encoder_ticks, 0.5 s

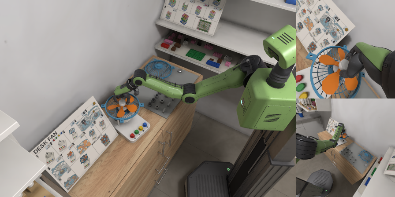R joints 48 3 68 -79 3, 713 -184 990, -1 1 -100, 100 -8 -1, 28, tips 15 17 124, 15 76 125, 7 45 63, -10 43 56. Torso joints 756. Base. Camera 508 720 2041, 4 -67 -74, -100 -7 1
2589,2077,2817,1153,2086,28,15,17,124,15,76,125,7,45,63,-10,43,56,756,0,0,2048

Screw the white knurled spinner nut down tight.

2566,2067,2871,1129,2070,29,15,17,124,15,76,125,6,44,73,-10,41,65,756,0,0,2048
